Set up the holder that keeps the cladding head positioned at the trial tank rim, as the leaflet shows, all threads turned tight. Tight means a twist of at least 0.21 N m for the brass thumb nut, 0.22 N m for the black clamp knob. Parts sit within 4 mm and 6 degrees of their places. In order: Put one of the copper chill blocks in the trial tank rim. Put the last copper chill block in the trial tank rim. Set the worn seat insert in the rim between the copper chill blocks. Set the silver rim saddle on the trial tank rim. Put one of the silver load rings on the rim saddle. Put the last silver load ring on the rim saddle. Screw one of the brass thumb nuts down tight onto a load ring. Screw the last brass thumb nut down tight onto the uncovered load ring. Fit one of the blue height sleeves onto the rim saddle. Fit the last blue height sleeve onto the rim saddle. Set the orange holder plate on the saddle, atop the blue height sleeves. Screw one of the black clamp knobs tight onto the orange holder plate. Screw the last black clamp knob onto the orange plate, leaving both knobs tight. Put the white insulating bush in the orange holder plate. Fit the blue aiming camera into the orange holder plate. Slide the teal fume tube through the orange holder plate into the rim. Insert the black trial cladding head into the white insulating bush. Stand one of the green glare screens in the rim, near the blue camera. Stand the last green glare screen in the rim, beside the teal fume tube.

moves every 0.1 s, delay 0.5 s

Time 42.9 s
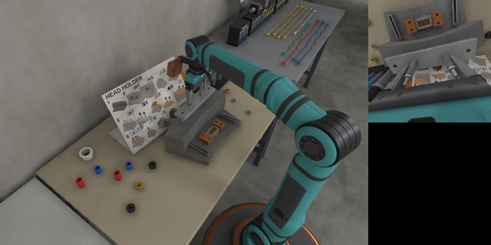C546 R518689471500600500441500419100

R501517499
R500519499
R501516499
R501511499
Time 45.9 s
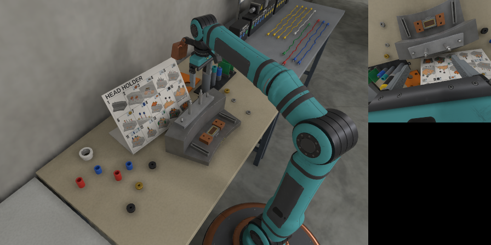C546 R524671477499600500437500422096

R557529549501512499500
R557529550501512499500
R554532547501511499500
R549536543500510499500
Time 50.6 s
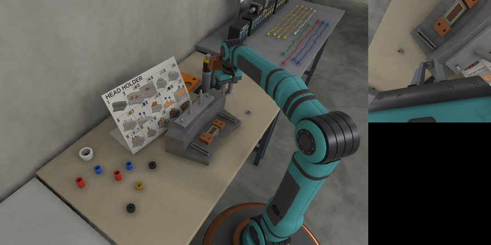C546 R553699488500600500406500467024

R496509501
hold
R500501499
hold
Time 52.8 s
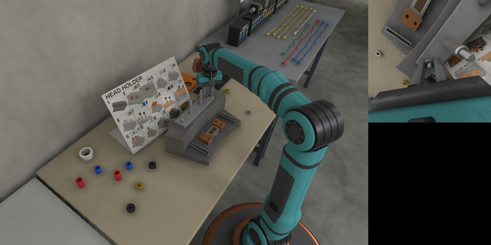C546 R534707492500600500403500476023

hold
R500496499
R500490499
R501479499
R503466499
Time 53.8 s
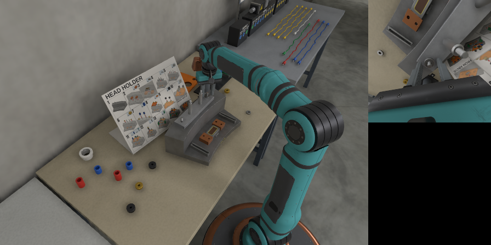C546 R533704492501600500403500476036

R560527505500503500500
R565533506
R567535505500503499500
R568536506
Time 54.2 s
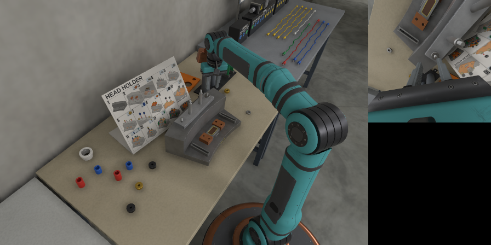C546 R540694493500600500403500477036

R568537506501503499500
R563540506
R555546504501502499500
R541549503500502499500
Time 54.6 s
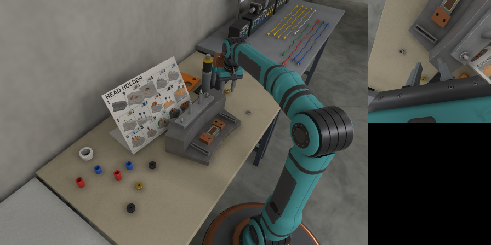C546 R560703495499600499402499480040

R525548501
R513539500
R504528499
R501516499
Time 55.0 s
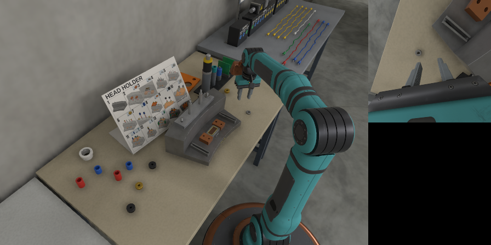C546 R583717497499600500402499483040

R500507499
hold
R500500499
hold
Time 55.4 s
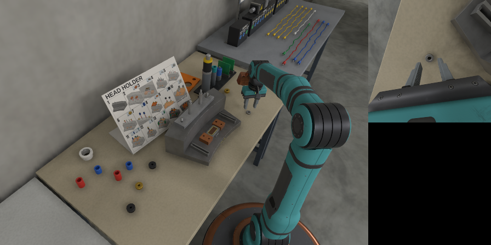C546 R591732498500600499401500484040

hold
hold
hold
R499498499
hold
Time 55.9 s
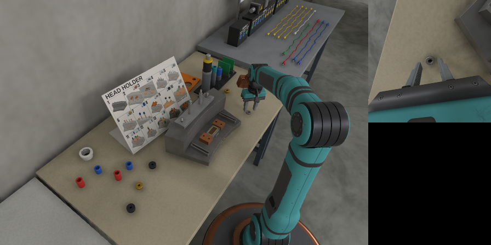C546 R592736498500600500401500484040

hold
R499505499
R499510500
R499513500
R499512500501500500500
hold
R499503499501500500460
hold
R500499499500500500500
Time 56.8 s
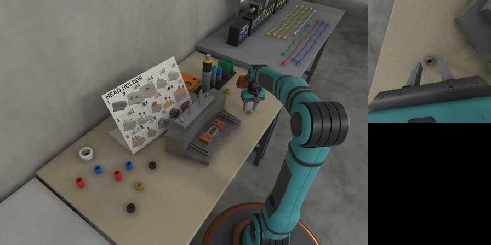C546 R591737498500600500401500484040

hold
R500498499
R500492499
R499484498
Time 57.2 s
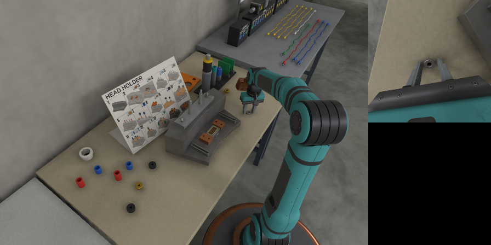C546 R591740498500600500401500484028

R497468495
R493454490
R484444478500499500500
R476441467
R467448455
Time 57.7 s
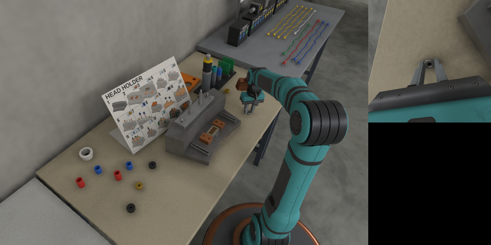C546 R591740498500600500401500484025

R462456447500499500500
R457466442
R454473439499498501500
R449477441499498501500
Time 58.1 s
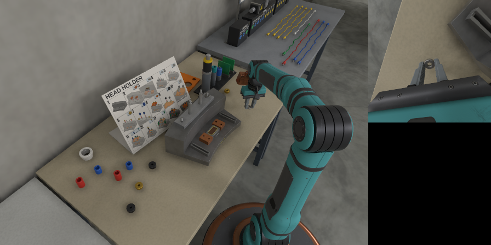C546 R589727496500600500401500484025

R445478445499498501500
R440477452
R435477459499498501500
R431477468
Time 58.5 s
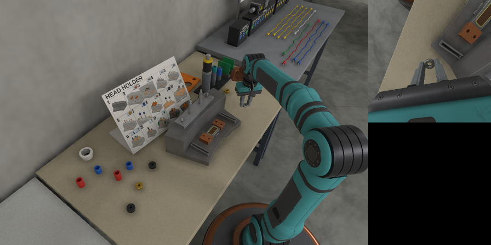C546 R576711479501600501402501483025

R427478476499498501500
R424478485
R422480491500498501500
R424484495
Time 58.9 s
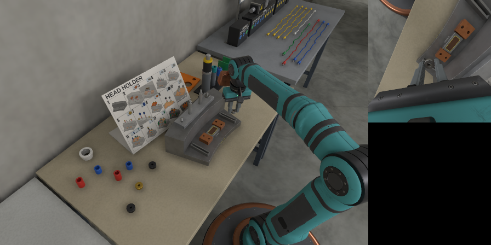C546 R558703460501600501402501480025

R428491497500498501500
R440503498
R455513499
R473518499
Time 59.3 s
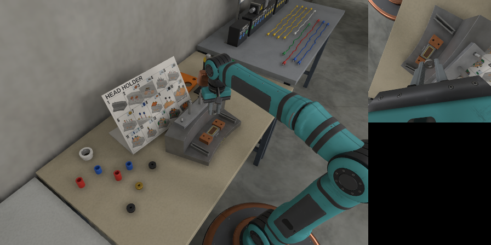C546 R534695451501600501402501478025

R488516499
R496510500
R500505499
hold
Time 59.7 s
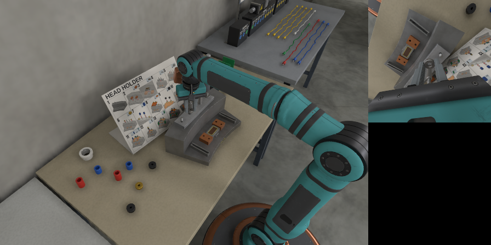C546 R509692450501600501403501476025

hold
hold
hold
hold
